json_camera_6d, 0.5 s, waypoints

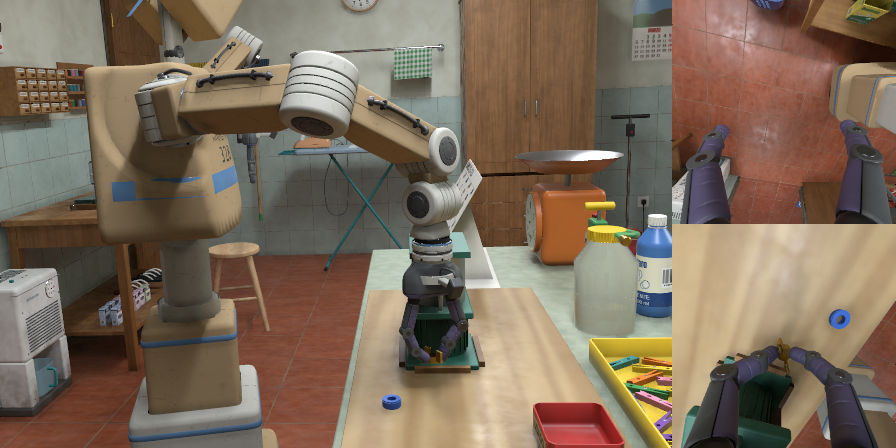R 149 198 1034, 4 98 19, -97 8 -24, 11, tips 0 -14 145, 0 13 146. L -258 -147 2071, 5 98 19, 15 18 -97, 126, tips 0 75 146, 0 -74 147. Base. Camera 470, -5 -98 -19
{"right": {"position": [0.149, 0.198, 1.034], "rotation": [0.248, 0.173, -0.953, -0.968, 0.082, -0.237], "gripper": 0.011, "thumb": [0.000, -0.014, 0.145], "index": [0.000, 0.013, 0.146]}, "left": {"position": [-0.258, -0.147, 2.071], "rotation": [0.987, -0.075, 0.142, 0.154, 0.180, -0.972], "gripper": 0.126, "thumb": [0.000, 0.075, 0.146], "index": [0.000, -0.074, 0.147]}, "base": [0.000, 0.000, 0.000]}

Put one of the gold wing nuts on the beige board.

{"right": {"position": [0.151, 0.240, 1.043], "rotation": [0.244, 0.173, -0.954, -0.969, 0.090, -0.231], "gripper": 0.000, "thumb": [0.000, -0.007, 0.142], "index": [0.000, 0.002, 0.142]}, "left": {"position": [-0.258, -0.147, 2.072], "rotation": [0.987, -0.075, 0.142, 0.154, 0.180, -0.972], "gripper": 0.126, "thumb": [0.000, 0.075, 0.146], "index": [0.000, -0.074, 0.147]}, "base": [0.000, 0.000, 0.000]}
